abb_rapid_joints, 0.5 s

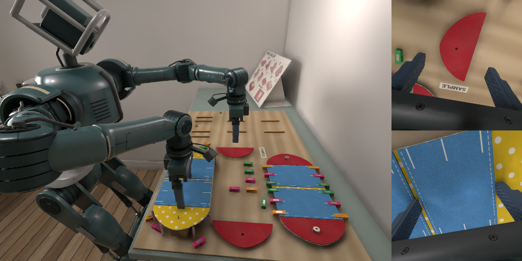R joints 106 51 -112 113 -84 76 -120, 420 -210 61, 0 2 -100, 0 -100 -2, 110. L joints 92 11 -87 59 -90 94 48, 571 56 103, 0 0 -100, 1 100 0, 88. Torso joints 327. Base. Camera 545 -683 494, -15 88 -45, 99 13 -7
T_ROB_R: MoveAbsJ [106.1,50.6,-112.3,113.0,-83.9,76.2,-120.3], vmax, fine, tool0;
T_ROB_R: g_MoveTo 110.0;
T_ROB_L: MoveAbsJ [91.7,10.6,-87.2,59.2,-90.1,93.8,48.2], vmax, fine, tool0;
T_ROB_L: g_MoveTo 88.0;
Set_torso [326.8];
Set_base [0.0,0.0,0.0];

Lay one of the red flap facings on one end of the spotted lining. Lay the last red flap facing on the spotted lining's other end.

T_ROB_R: MoveAbsJ [107.5,50.7,-111.2,112.1,-81.9,78.1,-117.4], vmax, fine, tool0;
Set_base [-0.2,0.1,0.0];
